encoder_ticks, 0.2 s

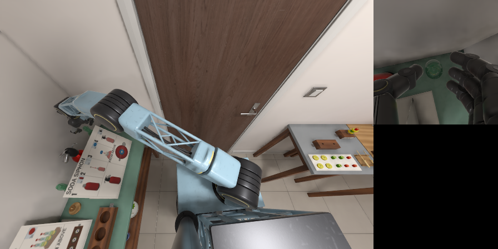R joints -60 67 3 51 0 37 80, 543 901 212, 17 40 -90, 94 -34 2, 46, tips 0 -35 176, 30 33 178, 0 34 178, -30 33 178. Torso joints 638. Base. Head -5 58. Camera 9 198 975, 53 -5 -85, -9 -100 0
1367,2805,2081,2630,2052,2469,2958,46,0,-35,176,30,33,178,0,34,178,-30,33,178,638,0,0,2048,1992,2705

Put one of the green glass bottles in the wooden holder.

1367,2809,2081,2629,2053,2465,2958,46,0,-36,175,30,33,178,0,33,178,-30,33,178,638,0,0,2048,1992,2705
